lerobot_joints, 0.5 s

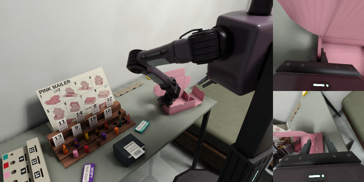R joints 67 71 -123 106 3 0 -58, 432 -219 888, 46 54 -71, -4 -79 -62, 51. L joints 65 28 -124 93 -18 -50 -47, 457 94 807, 55 -3 -84, -5 -100 0, 9. Torso joints 861. Base. Camera -391 720 1606, 74 -38 -55, -46 -89 -1
{"right_j1.pos": 67.4, "right_j2.pos": 70.9, "right_j3.pos": -122.6, "right_j4.pos": 106.1, "right_j5.pos": 2.6, "right_j6.pos": 0.2, "right_j7.pos": -58.4, "right_grip.pos": 46, "left_j1.pos": 65.4, "left_j2.pos": 27.8, "left_j3.pos": -124.4, "left_j4.pos": 93.3, "left_j5.pos": -18.4, "left_j6.pos": -50.4, "left_j7.pos": -47.0, "left_grip.pos": 8, "t1.pos": 861.2, "forward.pos": 0.0, "left.pos": 0.0, "turn_left.pos": 0.0}

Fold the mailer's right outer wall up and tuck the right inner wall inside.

{"right_j1.pos": 55.4, "right_j2.pos": 57.9, "right_j3.pos": -119.5, "right_j4.pos": 77.8, "right_j5.pos": 11.2, "right_j6.pos": 34.1, "right_j7.pos": -48.8, "right_grip.pos": 46, "left_j1.pos": 65.4, "left_j2.pos": 27.5, "left_j3.pos": -125.1, "left_j4.pos": 93.0, "left_j5.pos": -16.9, "left_j6.pos": -50.8, "left_j7.pos": -47.2, "left_grip.pos": 7, "t1.pos": 861.2, "forward.pos": 0.0, "left.pos": 0.0, "turn_left.pos": 0.0}
